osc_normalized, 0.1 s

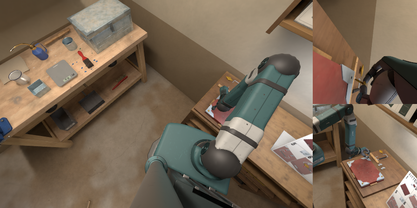R 576 -116 77, 45 -59 -67, 85 51 13, 1, tips 17 34 106, 18 58 108, 7 43 69. Camera -9 196 907, 33 15 -93, 41 -91 0

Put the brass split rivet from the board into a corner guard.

[0.000, 0.000, 0.000, 0.000, 0.000, 0.000, 1.00, 0.000, 0.000, 0.000, 0.000, 0.000, 0.000, 0.000, 0.000, 0.000]
